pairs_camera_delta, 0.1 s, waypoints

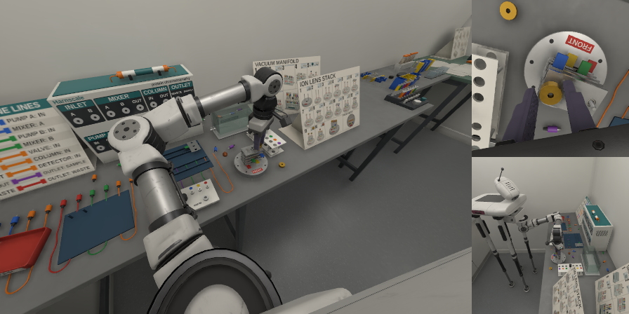R 88 -52 597, 0 70 71, -52 61 -60, 30. Base. Camera 506, 0 -70 -71

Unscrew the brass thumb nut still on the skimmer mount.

position x=+0 y=+0 z=+0 rotation rx=-0.1 ry=+37.8 rz=+38.4 | base forward=+0 left=+0 turn_left=+0.0
